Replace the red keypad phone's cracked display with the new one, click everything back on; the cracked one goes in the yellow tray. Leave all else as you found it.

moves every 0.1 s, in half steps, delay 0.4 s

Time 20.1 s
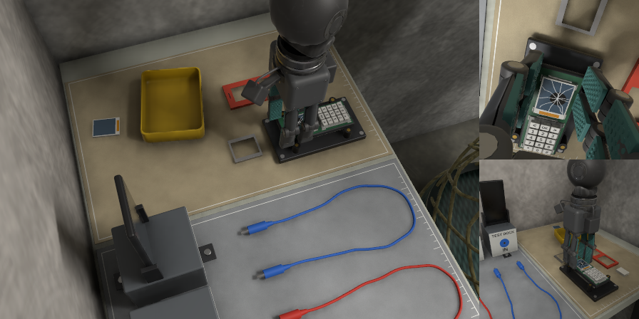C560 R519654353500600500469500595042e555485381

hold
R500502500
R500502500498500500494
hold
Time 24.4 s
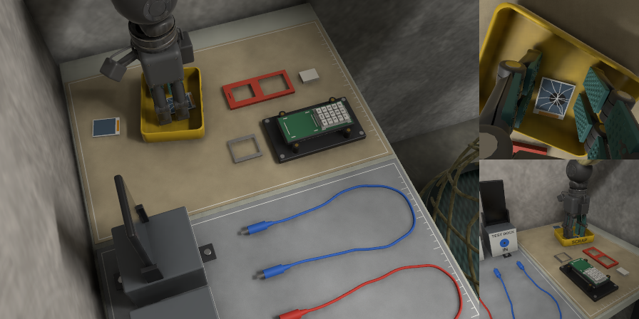C560 R470661368500600500469500595045e542513402

R480448493500504500503e506476502
R461470486500510500500e497508490
R435490475500516500500
R418500470500520500500
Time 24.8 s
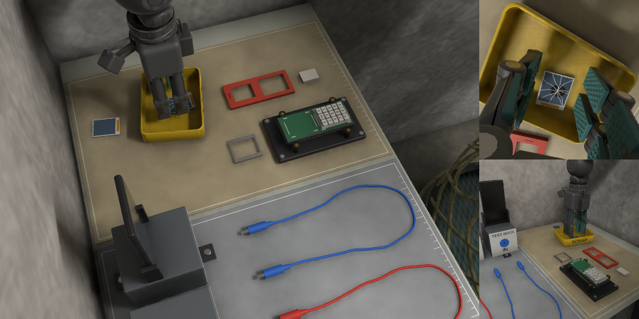C560 R470653368500600500469500595045e544506404

R418502472500520500500
R429504476500516500500
R451518483500510500500
R472534491500506502500
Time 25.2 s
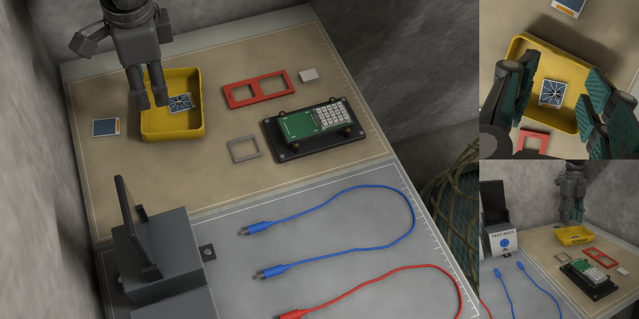C560 R460647364500600500477500597048e542513400

R488538497
R498526498
R502512500
hold
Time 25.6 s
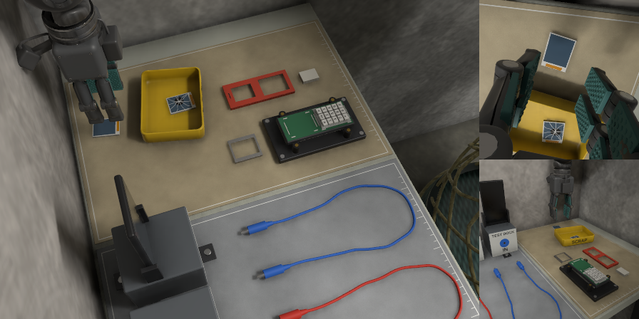C560 R446650360501600500488500599048e541529394

hold
R500500500
R500502500
R498510496
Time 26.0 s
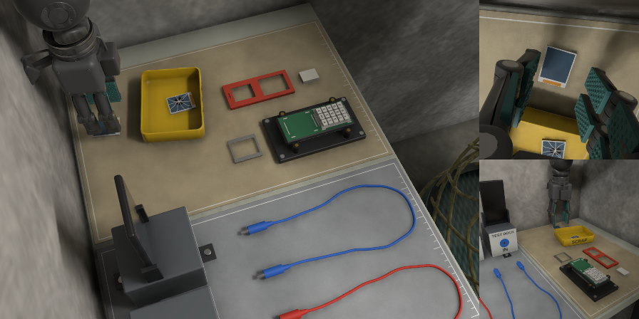C560 R446655359500600500488500599048e540532394

R496518492
R498526492
R500528496
R500524498
R500516500
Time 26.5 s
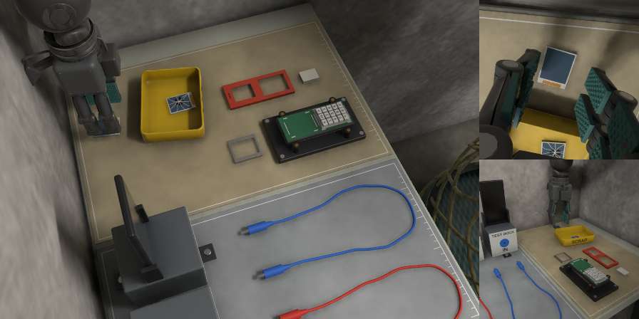C560 R445656359500600500488500599048e540535393

R500508500
hold
hold
R500504500500500500481
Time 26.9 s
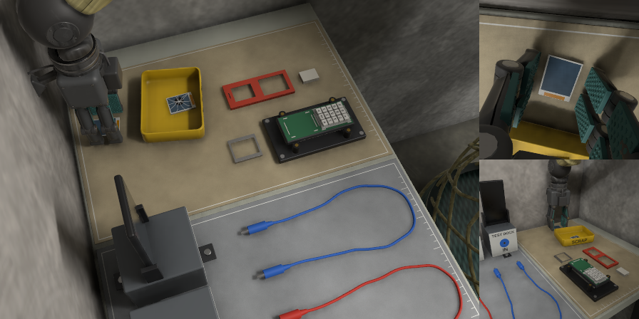C560 R445662358500600500488500599048e540539392

hold
hold
R502506500
R504502500
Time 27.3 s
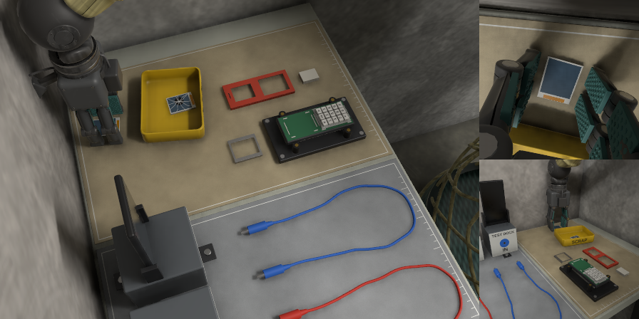C560 R445662358500600501488499599048e540540392

R508496500498500500494
R518494501
R530494504
R530500504
